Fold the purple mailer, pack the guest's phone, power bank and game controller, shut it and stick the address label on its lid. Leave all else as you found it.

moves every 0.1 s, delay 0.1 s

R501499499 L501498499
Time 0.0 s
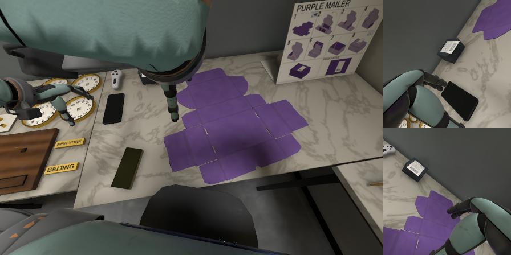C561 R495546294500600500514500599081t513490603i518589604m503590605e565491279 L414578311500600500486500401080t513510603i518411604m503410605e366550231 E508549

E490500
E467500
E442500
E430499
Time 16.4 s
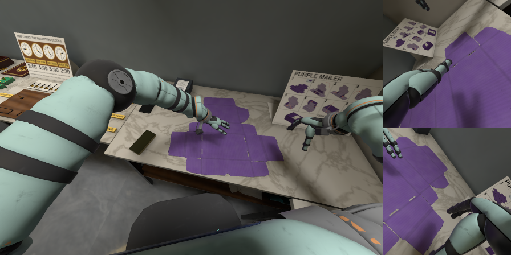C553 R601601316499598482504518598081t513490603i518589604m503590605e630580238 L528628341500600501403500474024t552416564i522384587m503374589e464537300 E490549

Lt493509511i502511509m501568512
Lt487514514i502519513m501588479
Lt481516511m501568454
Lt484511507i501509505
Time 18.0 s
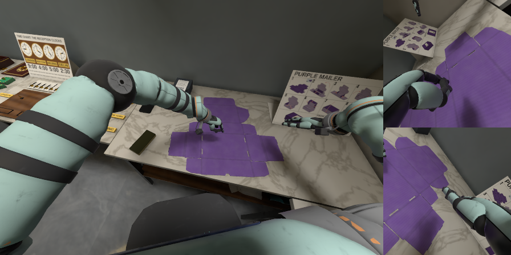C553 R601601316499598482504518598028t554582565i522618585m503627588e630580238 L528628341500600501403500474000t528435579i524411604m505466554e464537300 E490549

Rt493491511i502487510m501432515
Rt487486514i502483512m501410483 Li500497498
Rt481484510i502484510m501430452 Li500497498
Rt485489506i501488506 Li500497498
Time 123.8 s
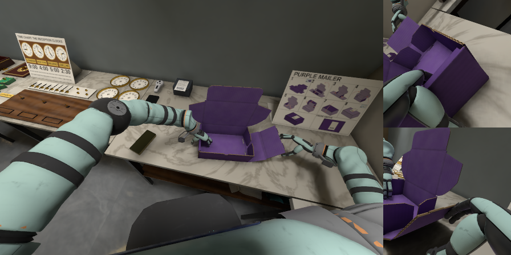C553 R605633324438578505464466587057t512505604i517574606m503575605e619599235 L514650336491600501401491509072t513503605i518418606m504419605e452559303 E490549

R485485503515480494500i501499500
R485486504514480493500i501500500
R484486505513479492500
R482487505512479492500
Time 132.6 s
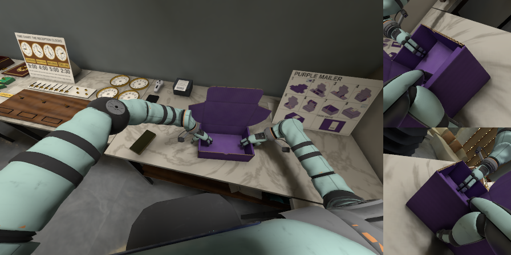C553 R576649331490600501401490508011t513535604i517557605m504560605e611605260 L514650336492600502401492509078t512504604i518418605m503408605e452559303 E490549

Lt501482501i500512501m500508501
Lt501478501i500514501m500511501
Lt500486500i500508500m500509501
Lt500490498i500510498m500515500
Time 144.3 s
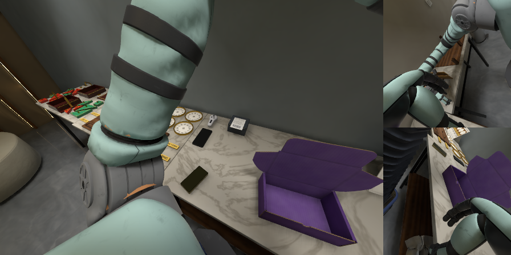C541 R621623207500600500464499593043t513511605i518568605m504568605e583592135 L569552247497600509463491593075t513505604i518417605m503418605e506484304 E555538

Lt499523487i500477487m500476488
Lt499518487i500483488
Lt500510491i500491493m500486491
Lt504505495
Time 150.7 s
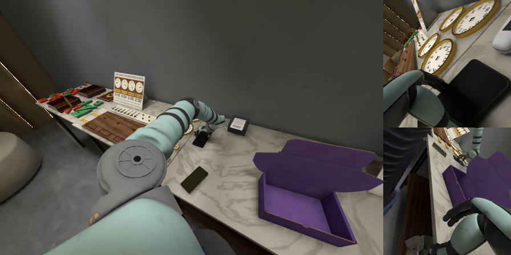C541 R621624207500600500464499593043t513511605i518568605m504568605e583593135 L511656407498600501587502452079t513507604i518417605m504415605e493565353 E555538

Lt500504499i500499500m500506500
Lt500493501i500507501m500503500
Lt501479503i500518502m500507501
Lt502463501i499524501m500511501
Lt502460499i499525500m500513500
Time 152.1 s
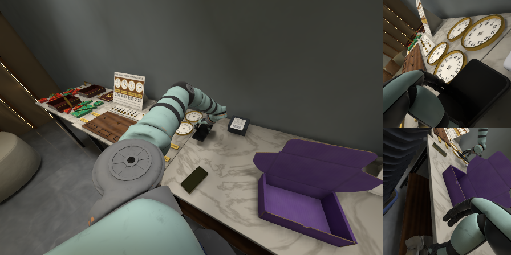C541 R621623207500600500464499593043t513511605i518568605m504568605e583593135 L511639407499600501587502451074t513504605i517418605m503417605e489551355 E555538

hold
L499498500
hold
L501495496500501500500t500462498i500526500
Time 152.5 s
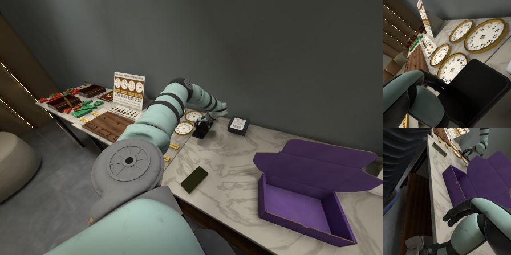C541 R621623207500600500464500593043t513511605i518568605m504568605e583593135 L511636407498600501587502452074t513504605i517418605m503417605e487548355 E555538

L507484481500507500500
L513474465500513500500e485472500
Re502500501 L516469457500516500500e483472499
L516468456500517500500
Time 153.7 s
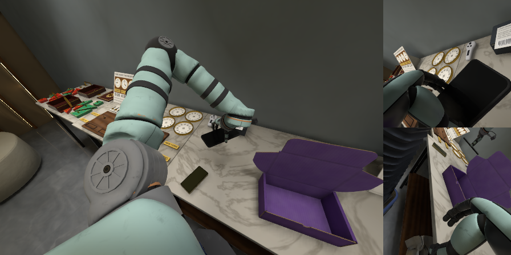C541 R621623207500600500464499593043t513511605i518568605m504568605e583592135 L530603354499600502536502407074t512504605i518418605m504417605e480518349 E555538

L516480452499517500500
L518483451499517500500
L520487451500517500500
L522491452500517500500
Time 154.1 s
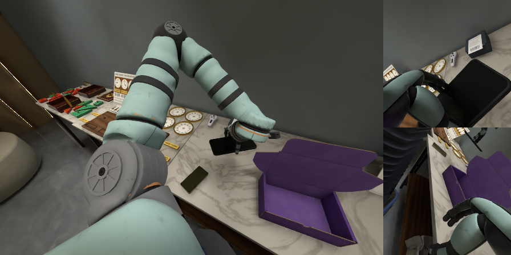C541 R621623207500600500464500593043t513511605i518568605m504568605e583592135 L538596333500600503510503401074t512504605i518418605m504417605e491512344 E555538

L526497453499516500500e541493478
L530503455499515500500
L533509459499513500500
L535514463499512500500
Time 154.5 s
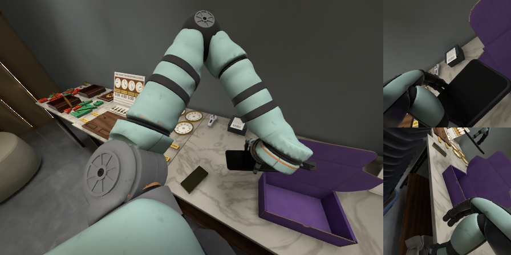C541 R621623207500600500464499593043t513511605i518568605m504568605e583592135 L551598314500600503488503401074t512504605i518418605m504417605e510511334 E555538

L536518467499511500500
L538521470499509499500
L539524474499508499500t503463499i499526500
L540525477499507499500
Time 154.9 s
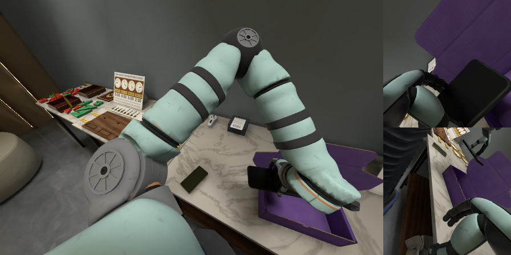C541 R621623207500600500464500593043t513511605i518568605m504568605e583592135 L566606302500600502476502403074t512504605i518418605m504417605e523517326 E555538

L541527479499506499500
L540528482499505499500
L540529484500504499500
L538527486500504498500
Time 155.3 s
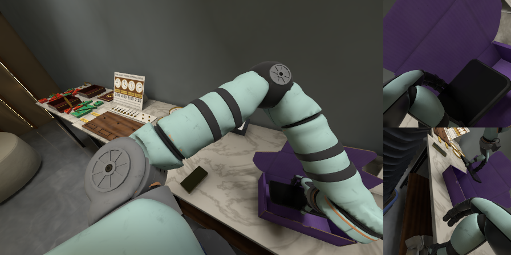C541 R621623207500600500464500593043t513511605i518568605m504568605e583592135 L587621293499600502467502405074t513504605i518418605m503417605e538533313 E555538

L523516491
hold
L499499500499501499500
hold
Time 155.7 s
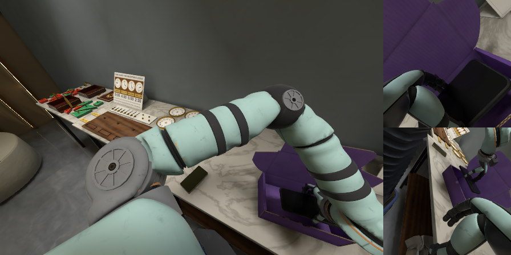C541 R621623207500600500464499593043t513511605i518568605m504568605e582592135 L593626291500600502465502406074t513504605i518418605m503417605e541538309 E555538

hold
L499498500 E498501
E484503
E457507
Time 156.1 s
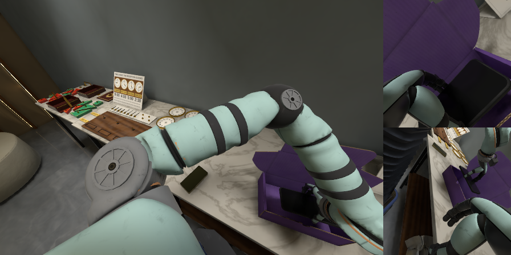C541 R621623209500600500462499593043t513511605i518568605m504568605e584592137 L592626292500600501466501406074t513504605i518418605m503417605e539538310 E554539

E423513
E393518
E371522
E359524
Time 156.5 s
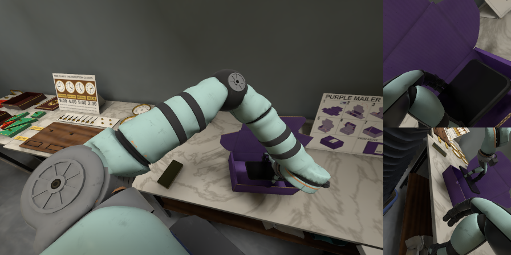C545 R622622250499600500434499575043t513511605i518568605m504568605e611591169 L567624319500600501499501400074t513504605i518418605m503417605e511537319 E534542

E361524
Lt500463499 E374522
E400517
E434511
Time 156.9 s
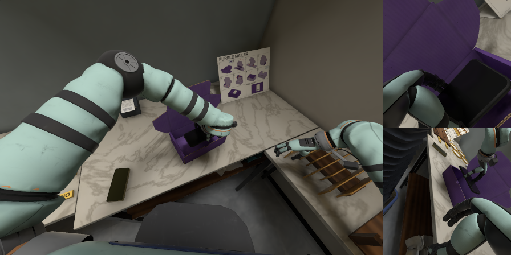C552 R590620315499600500403499526043t513511605i518568605m504568605e626589242 L507622342499600501555501417074t513504605i518418605m503417605e461535310 E500548

hold
hold
hold
hold
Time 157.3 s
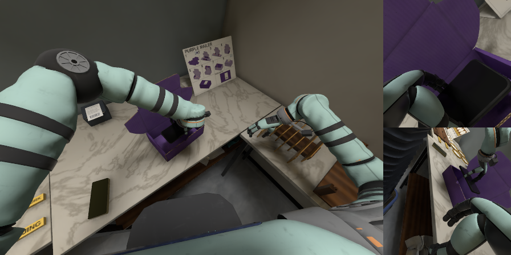C554 R575619330499600500400499509043t513511605i518568605m504568605e623588263 L488622341499600501569501427074t512504605i518418605m503417605e448534303 E491549

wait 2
L498499500
L491506508
L485514515
L486521514
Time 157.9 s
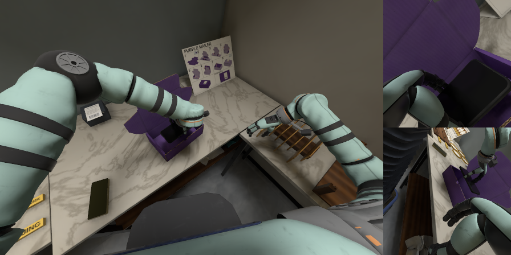C554 R575619330499600500400499509043t513511605i518568605m504568605e623588264 L487623343499600501569501427074t512504605i518418605m503417605e447536303 E491549

L490526509
L495529504
L499531500e504530500
L499531498t503463499e505531499
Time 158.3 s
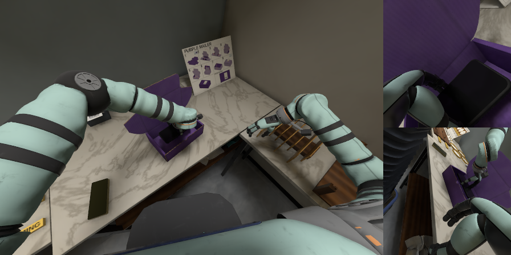C554 R575619329499600500400499509043t513511605i518568605m504568605e623588263 L482637348499600500569501427074t512504605i518418605m503417605e447549304 E491549

L499529498e507528498
L500519498e505521498
L500510498e503512498
L499506499
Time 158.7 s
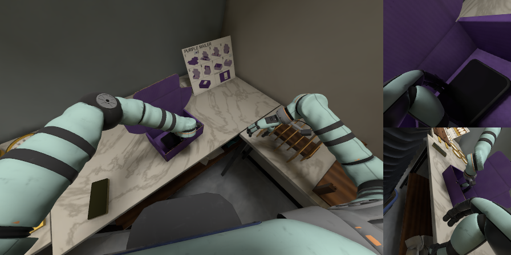C554 R575619330499600500400499509043t513511605i518568605m504568605e623588263 L482649348499600500569501427074t513505605i518418605m503417605e449558303 E491549

L499505499t501472501i499519501m500510500
L499503498t500491501i500507501m500503500
Lt500501500i500499500m500499500
Lt500501500i500499500m500499500
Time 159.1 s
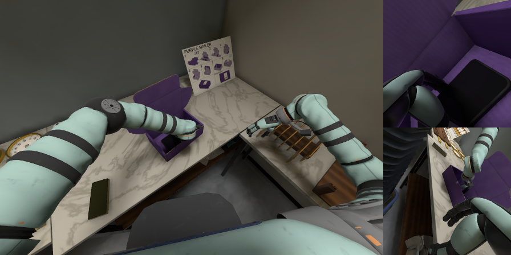C554 R575619330499600500400499509043t513511605i518568605m504568605e623588264 L482651348499600501568501427076t513506604i518418605m504417605e449559303 E491549

L499499499500500500500t500501500i500498500m500498500
Lt500501500i500498500m500497500
Lt500504499i500494499m500493500
Lt500505498i500495499m500493500
Lm500494500
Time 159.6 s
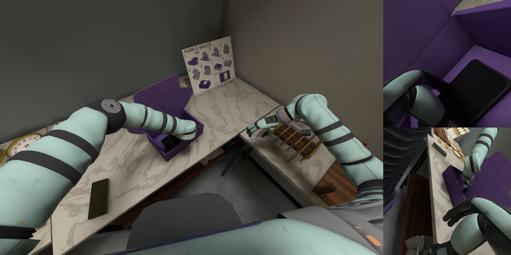C554 R575619330499600500400499509043t513511605i518568605m504568605e623588264 L482651348499600501568502427080t513510603i518410604m504411605e449559303 E491549

Lt500502499m500496500
Lt500499500
Lm500499500
Lm500501500
Lm500502500
Lm500503500
hold
Lm500502500
hold
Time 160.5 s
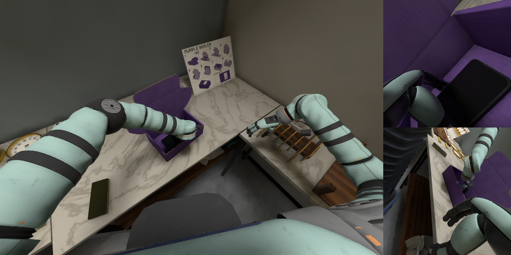C554 R575619330499600500400499509043t513511605i518568605m504568605e623588264 L482651348499600501568502427080t513511603i518410604m503410605e449559303 E491549

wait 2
L499493498
L499485498
L499471499
L500459499
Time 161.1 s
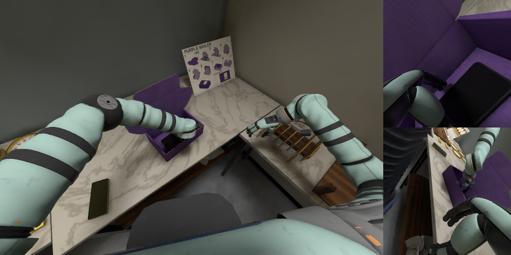C554 R575619330499600500400499509043t513511605i518568605m504568605e623588264 L482645348499600501568502427080t513511603i518410604m503410605e448553303 E491549

L501454498
L503455495
L511461486
L518469479
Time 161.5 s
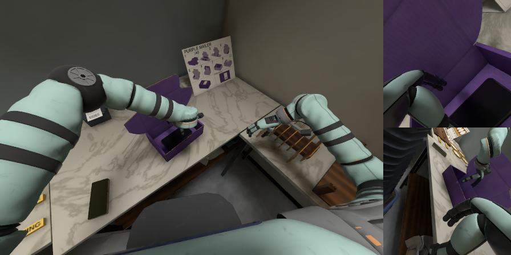C554 R575619330499600500400499509043t513511605i518568605m504568605e623588264 L485626345499600502568502427080t513511603i518410604m503410605e446538303 E491549

L512482485
L504493494
hold
hold
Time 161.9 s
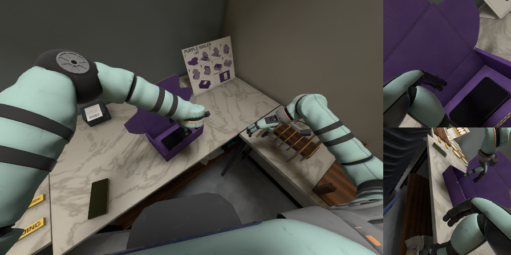C554 R575619330499600500400499509043t513511605i518568605m504568605e623588264 L488622342499600501568502427080t513511603i518410604m503410605e448534303 E491549

R499497499 L499498499
R499492498e507482501 L499492499e505492498
R499484498e513461501 L500484498e510478494
R500477498e512453501 L500476498501500500500e513469492
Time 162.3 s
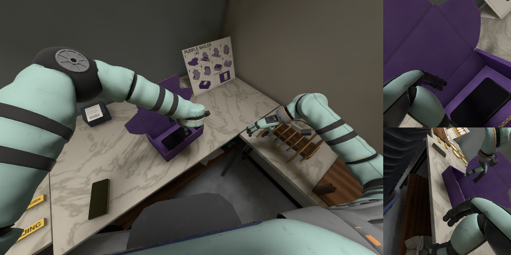C553 R575619330500600500400500509044t513511605i518568605m504568605e624586264 L488621342499600501569501427080t513511603i518410604m503410605e449534303 E491549

R500474498e508455502 L499474498e512468492
R499475498e505460502 L499475499e511471492
R499479499e503465502 L499479499e511475493
R499486500e501473502 L499486500e510481495
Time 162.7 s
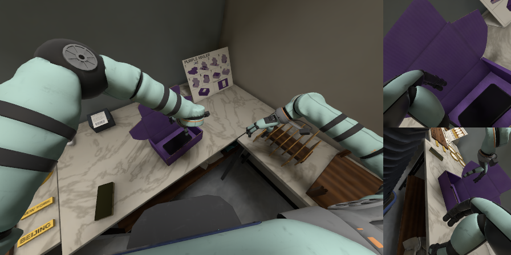C551 R574618334500600500400500509044t513511605i518568605m504568605e628574270 L487621346499600502569502427080t513511603i518410604m503410605e454528303 E491549

R499493500e500484501 Le509491496
Re500494501 L499499499
hold
hold
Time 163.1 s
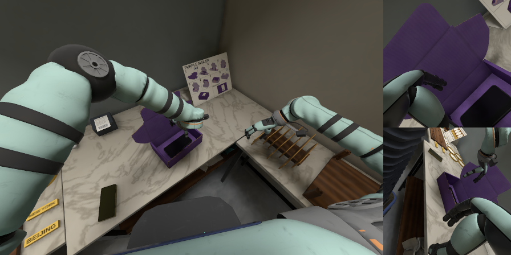C551 R574621335499600500400499509044t513511605i518568605m504568605e628573271 L487624347499600501569502427080t513511603i518410604m503410605e456529303 E491549

hold
E502500
E516502
E541505
E573509
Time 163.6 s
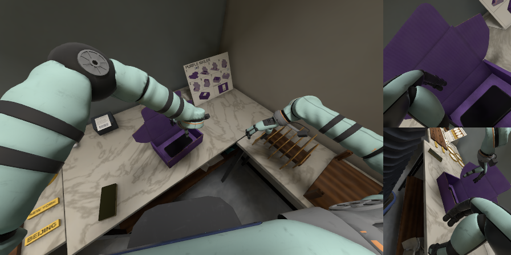C551 R578620332499600500401499512044t513511605i518568605m504568605e629573266 L491623348499600502566502425080t513511603i518410604m503410605e458529304 E493550

E604512
E629515
R499498499 E644516
E648517
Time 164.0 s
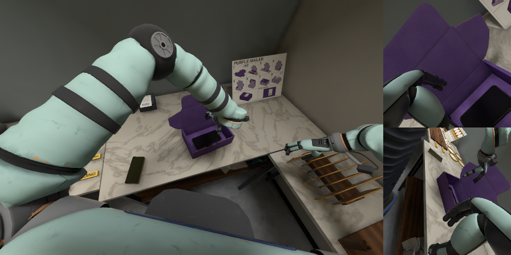C554 R614620289499600500417499555044t513511605i518568605m504568605e631572206 L544622341500600502525502403080t513511603i518410604m503410605e495528317 E519553

E642516
E624514
E597511
E563508
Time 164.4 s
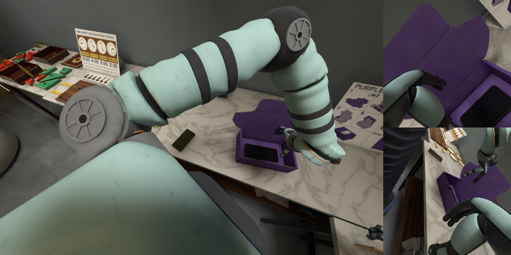C558 R626619216500600500463499593044t513511605i518568605m504568605e592571138 L598621299501600502466502406080t513511603i518410604m503410605e544527307 E554557

hold
hold
hold
hold
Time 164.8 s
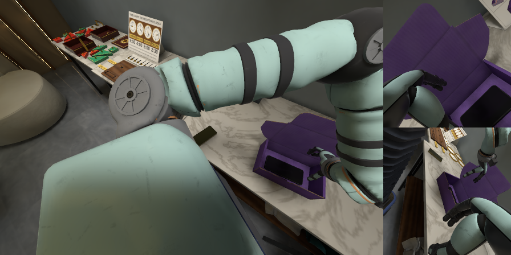C558 R621619196500600501479499598044t513511605i518568605m504568605e576571125 L607621283501600502451502413080t513511603i518410604m503410605e555527299 E563558

hold
hold
L495499503500499500500
L479504513500493500500e499502512
L462509524500487500500e497503523
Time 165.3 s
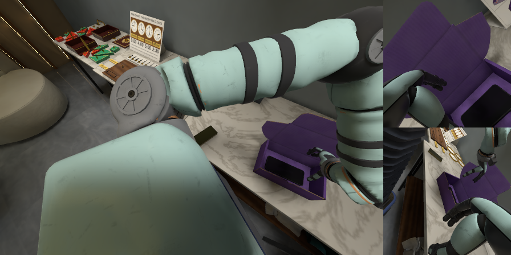C558 R621619196500600501479499598044t513511605i518568605m504568605e575571125 L603622285501600502455502411080t513511603i518410604m503410605e554527302 E563558

L455511529499484500500e495502527
L453511530499483501500
L453510529500483501500
L453511529500483500500
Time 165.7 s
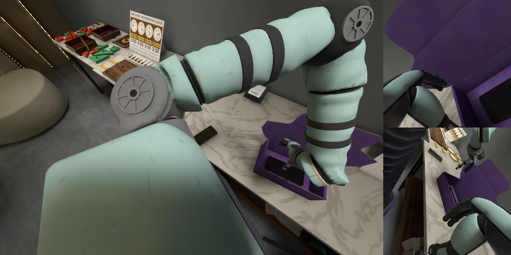C559 R621618196500600501479499598044t513511605i518568605m504568605e575570125 L586627296501600501475501403080t513511603i518410604m503410605e553527311 E563558

L454512529500483501500
L454512529500484501500
L453512529500484501500
L453511530500483501500
